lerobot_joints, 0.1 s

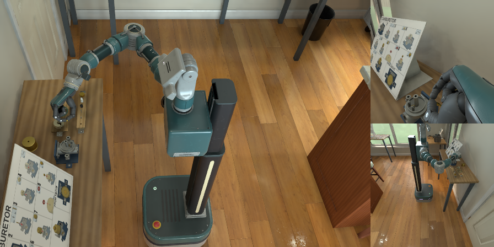R joints 89 64 -84 114 114 -36 17, 499 -54 1005, -16 63 -76, 84 49 23, 0, tips 17 38 106, 19 53 108, 7 45 64, -10 42 57, -22 41 52. Torso joints 592. Base. Camera 217 815 2193, -13 -58 -81, -99 9 9
{"j1.pos": 89.2, "j2.pos": 64.2, "j3.pos": -83.6, "j4.pos": 113.7, "j5.pos": 114.3, "j6.pos": -36.4, "j7.pos": 17.2, "grip.pos": 0, "thumb_x.pos": 17.3, "thumb_y.pos": 38.1, "thumb_z.pos": 106.3, "index_x.pos": 18.9, "index_y.pos": 53.4, "index_z.pos": 107.7, "middle_x.pos": 6.7, "middle_y.pos": 44.5, "middle_z.pos": 64.2, "ring_x.pos": -10.3, "ring_y.pos": 42.4, "ring_z.pos": 57.0, "little_x.pos": -21.6, "little_y.pos": 41.1, "little_z.pos": 52.0, "t1.pos": 591.6, "forward.pos": 0.0, "left.pos": 0.0, "turn_left.pos": 0.0}

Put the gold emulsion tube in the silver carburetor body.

{"j1.pos": 86.1, "j2.pos": 65.1, "j3.pos": -84.1, "j4.pos": 115.3, "j5.pos": 116.0, "j6.pos": -28.2, "j7.pos": 21.8, "grip.pos": 0, "thumb_x.pos": 17.0, "thumb_y.pos": 40.3, "thumb_z.pos": 105.6, "index_x.pos": 19.9, "index_y.pos": 48.7, "index_z.pos": 104.6, "middle_x.pos": 6.7, "middle_y.pos": 44.6, "middle_z.pos": 64.2, "ring_x.pos": -10.5, "ring_y.pos": 42.2, "ring_z.pos": 57.1, "little_x.pos": -21.2, "little_y.pos": 41.1, "little_z.pos": 52.0, "t1.pos": 591.1, "forward.pos": 0.0, "left.pos": 0.0, "turn_left.pos": 0.0}
